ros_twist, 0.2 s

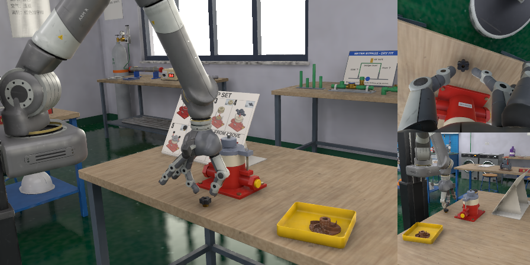R 462 -156 58, 0 0 -100, -43 90 0, 36, tips 0 -30 175, 30 124 157, 0 28 178, -30 122 159. Base. Camera -169 -1080 484, 54 81 -23, 82 -57 -5

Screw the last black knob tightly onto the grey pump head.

twist: {linear: {x: 0.001, y: -0.003, z: -0.023}, angular: {x: 0.00, y: 0.00, z: 0.00}}
gripper: {position: 0.036}
thumb: {thumb_x: 0.000, thumb_y: 0.000, thumb_z: 0.000}
index: {index_x: 0.000, index_y: 0.000, index_z: 0.000}
middle: {middle_x: 0.000, middle_y: 0.000, middle_z: 0.000}
ring: {ring_x: 0.000, ring_y: 0.000, ring_z: 0.000}
cmd_vel: {linear: {x: 0.000, y: 0.000}, angular: {z: 0.00}}
